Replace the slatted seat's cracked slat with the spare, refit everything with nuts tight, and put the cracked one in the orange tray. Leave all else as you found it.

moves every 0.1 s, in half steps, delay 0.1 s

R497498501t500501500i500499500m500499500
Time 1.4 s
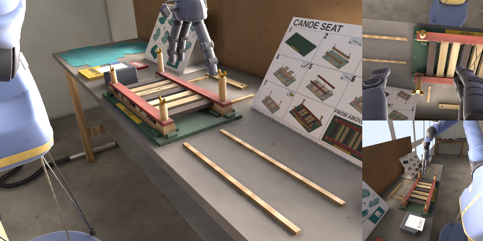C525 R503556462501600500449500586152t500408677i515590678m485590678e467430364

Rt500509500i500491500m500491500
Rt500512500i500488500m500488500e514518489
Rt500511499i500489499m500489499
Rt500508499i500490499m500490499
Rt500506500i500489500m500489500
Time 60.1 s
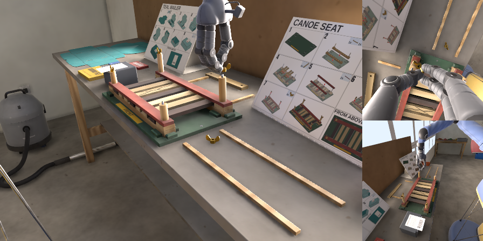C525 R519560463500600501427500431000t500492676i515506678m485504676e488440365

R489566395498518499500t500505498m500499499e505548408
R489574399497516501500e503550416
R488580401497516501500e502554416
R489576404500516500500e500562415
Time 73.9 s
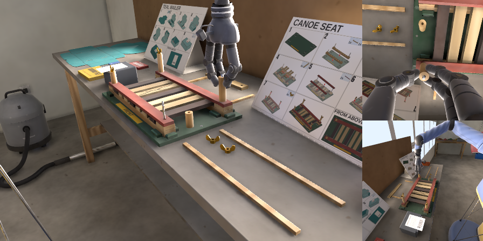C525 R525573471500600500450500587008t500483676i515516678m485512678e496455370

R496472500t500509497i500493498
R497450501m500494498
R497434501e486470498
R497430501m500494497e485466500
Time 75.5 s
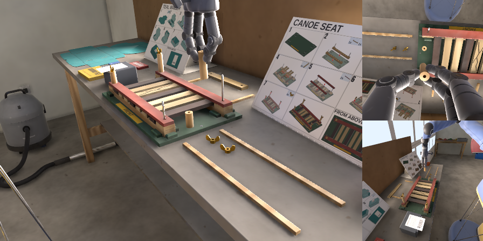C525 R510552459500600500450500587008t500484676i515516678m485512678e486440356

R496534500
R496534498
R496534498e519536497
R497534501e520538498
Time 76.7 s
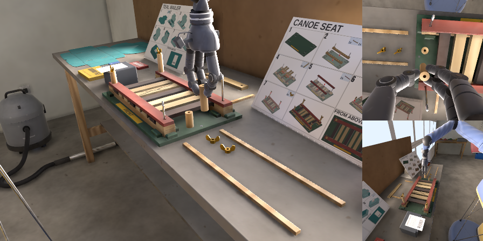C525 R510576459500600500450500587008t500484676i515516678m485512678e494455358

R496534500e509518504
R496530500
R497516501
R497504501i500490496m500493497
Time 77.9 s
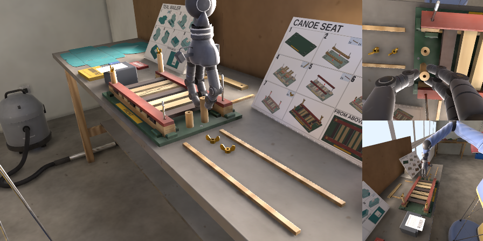C525 R510584459500600500450500587012t500481676i515519678m485514678e496458359

Rt500490500i500509500m500514500
R497494501m500511500
R497472501
R497450501
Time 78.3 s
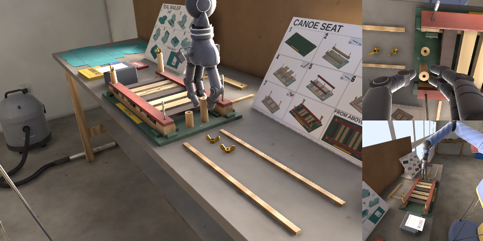C525 R510583459500600500450500587034t500471676i515528678m485527678e495457359

R493440510500504500500
R487446525500512500500e491476516
R480462552500522500500e498480545
R472474575498532499500
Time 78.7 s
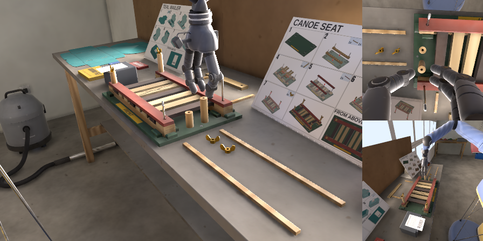C525 R509574461500600501454499589035t500470676i515528678m485528678e494453359

R464478598498540499500
R457478610500546500500e508498597
R455476615500550500500e504496602
R455476615500550500500e500498602
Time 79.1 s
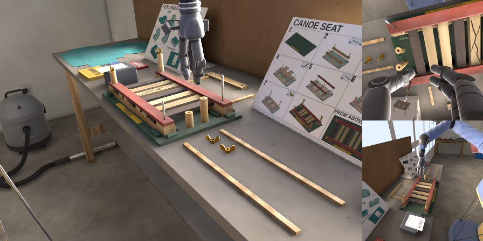C525 R501569483500600500484500599035t500470676i515528678m485528678e495450382

R455476614500550500500e498504601
R455478614502550501500e495508602
R455476615503550499500e477482608
R455476614501550498500e469476608
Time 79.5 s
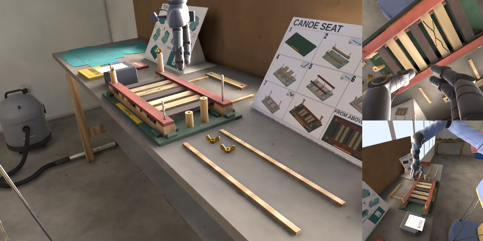C525 R493564506500600500520500598035t500470676i515528678m485528678e492448405

R455474615501550498500e469488608
R456478616502550501500e475508604
R457478614503550499500
R457476614501550498500e466512603
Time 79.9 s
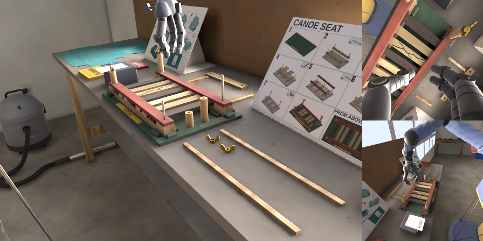C525 R485560528500600500550500587035t500470676i515528678m485528678e487446422

R458478608501546498500e449492602
R460480603501544498500e447492597
R464486583503536499500e462506577
R473498562502528501500e477520558
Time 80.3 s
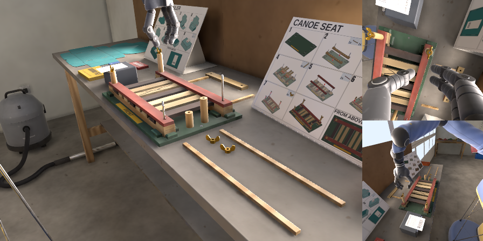C525 R476555553500600499579500562035t500470676i515528678m485528678e475446448

R486516538502516501500
R491528520501508498500
R495520507
R496506500
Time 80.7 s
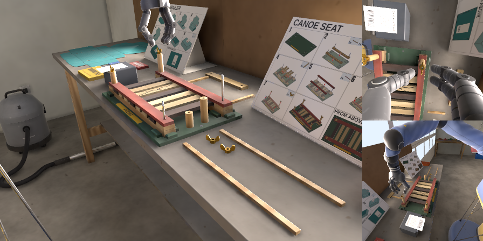C525 R473559560500600500585500553035t500470676i515528678m485528678e474449453

R498498499502500501500
hold
hold
hold
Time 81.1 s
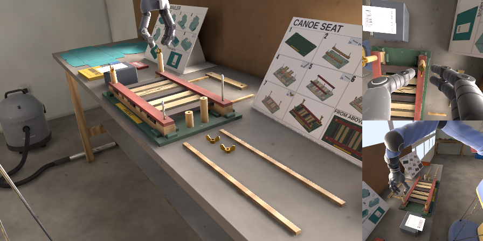C525 R473560560500600500585500553035t500470676i515528678m485528678e474450453

hold
R496514500500494500500t500503500i500496500m500496500
R494532498498490499500t500504500i500495500m500495500
R496540498t500504500i500495500
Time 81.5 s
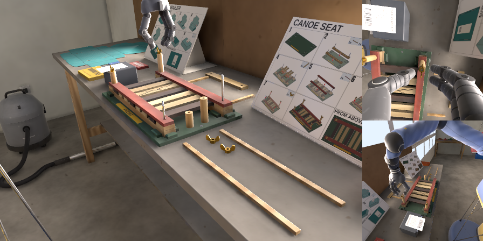C525 R473562560500600500584500555032t500472676i515527678m485527678e475450453

R497534501t500504500i500495500m500495500
R496518500t500504500i500495500m500495500
Rt500504500i500495500
Rt500504500i500495500m500495500
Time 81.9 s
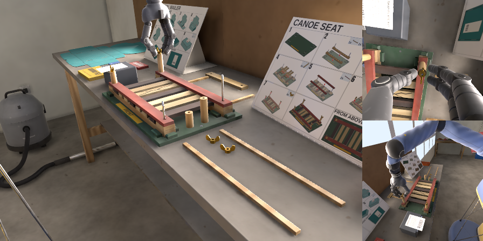C525 R473568560500600499583500556021t500477676i515521678m485521678e476455454

Rt500504500i500495500m500495500
Rt500504500i500495500m500495500
R499498502500498500500t500499500i500495500m500495500
Ri500495500m500495500
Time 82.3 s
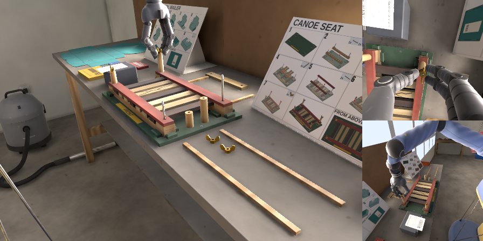C525 R473568560500600500582500557012t500480677i515514678m485515678e476454454

R497498501500492500500i500495500m500495500e497496503
R496498500500458500500i500495500m500495500e489484504
R496498500500418500500i500495500m500495500
R496498500500396500500t500504499i500496498m500498499e475466507
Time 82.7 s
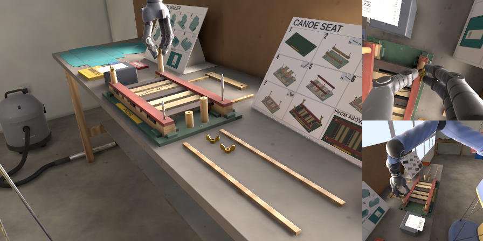C525 R473568560500600500569500572010t500478676i515512679m485510678e475452454

R497498501502390501500t500511496i500488494m500495497
R496496498502390501500t500518492i500481490m500491495e470462509
R498496499502390501500t500518493i500479490
R498494499500390500500m500491496e464462513
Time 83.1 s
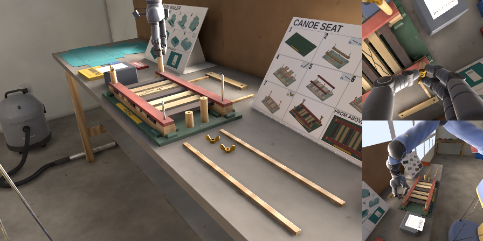C525 R473568560500600500488500599002t500484674i515513679m485505675e467442456

R497496501500392500500t500513495i500478490m500494498
R497496501502390501500i500478489m500497499e461464514
R497496501501392503500
R498496499501392503500e461468516
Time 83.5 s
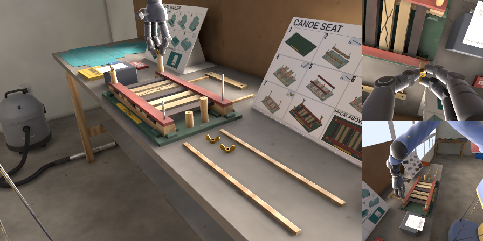C525 R473568560500600500422500562001t500484674i515513679m485503675e459434458

R498496499500390500500
R498496499500390500500
R498496499499392502500e456476520
R498496499499392502500i500477488m500498500
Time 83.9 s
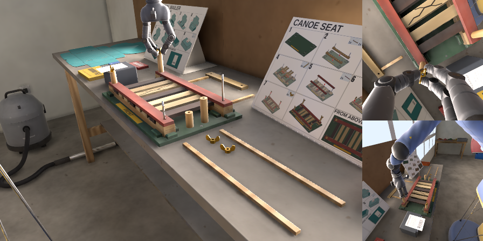C525 R473568560500600500401500489001t500484674i515513679m485503675e450427461

R498496499500390500500e450476524
R498496499500392500500
R498496499499392502500
R498496499499394502500e470494520
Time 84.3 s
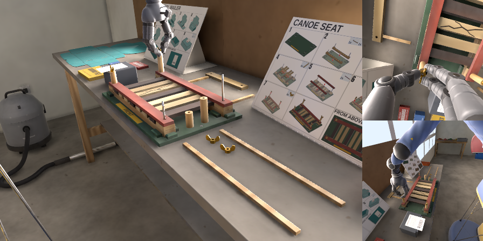C525 R473568560500600500438500422001t500484674i515513679m485503675e440421465

R501496498500400500500i500476488m500499501e486500512
R500496500500400500500e497504507
R500496500500402500500e502506505
R498496499501400498500e502506505
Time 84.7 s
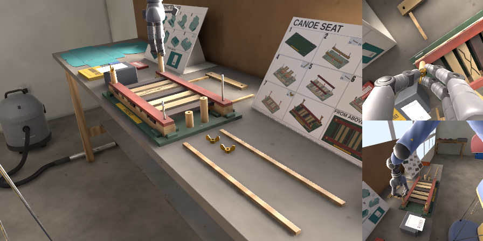C525 R473568560499600500497500400001t500484675i515513679m485503675e438421466

R498496499501402498500e500506504
R498496499501400498500e499506506
R498496499501400498500e499506508
R497496501501402498500i500476487m500500501e499506506
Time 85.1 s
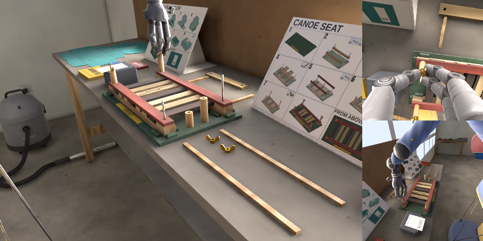C525 R473568560499600500563501422001t500484675i515512679m485503675e438421466

R497496501501400498500e501506507
R497496501501400498500e502506505
R497496501501400498500e502506505
R497496501500402500500e503506503
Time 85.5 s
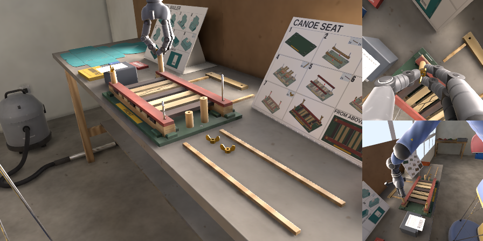C525 R473568560500600499600500490001t500484675i515512679m485503676e438421466

R497496501502400501500e503506503
R498496499502400501500i500475486m500501500e504504502
R498496499503424499500e504504500
R497496501503464499500
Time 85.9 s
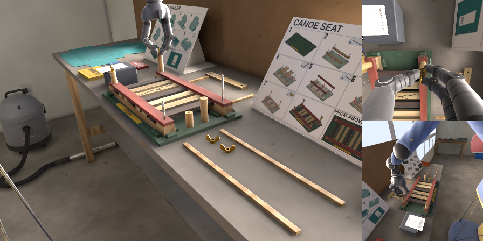C525 R473568560500600499585500553002t500484675i515512679m485504675e437421467

hold
hold
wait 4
Rt500509497i500482491m500500501e514508497
Rt500503499i500494498m500500501
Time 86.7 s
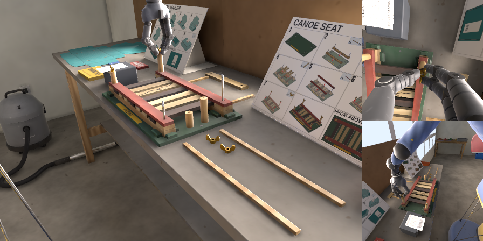C525 R473568560501600499582500557002t500484675i515512679m485505675e438421466

Rt500499500i500501500m500501500e523512492
Rt500498500i500502500m500502500
Rt500497499i500503499m500503499e519512497
R497496501500506500500t500496500i500505499m500506500
